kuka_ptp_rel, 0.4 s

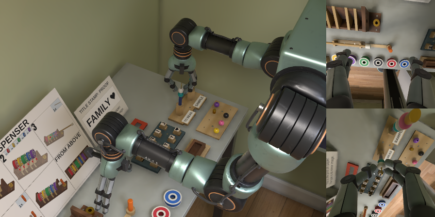R joints 18 9 72 9 -90 154, 513 -307 936, 0 0 -100, -92 -40 0, 18, tips 0 -18 146, 12 17 146, -12 17 147. L joints 13 -10 85 -9 -98 91, 487 175 971, 0 0 -100, 0 -100 0, 126, tips 0 75 145, 12 -74 147, -12 -74 147. Torso joints 945. Base. Camera 15 868 2127, 30 -63 -71, -89 -45 2

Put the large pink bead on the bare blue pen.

R: PTP_REL {A1 -0.03, A2 0.06, A3 0.36, A4 0.05, A5 -0.33, A6 0.04}
R: GRIP(25.5)
R: SET_thumb({thumb_x 0.0, thumb_y -1.4, thumb_z 0.0})
R: SET_index({index_x 0.0, index_y 0.9, index_z 0.0})
R: SET_middle({middle_x 0.0, middle_y 1.3, middle_z 0.0})
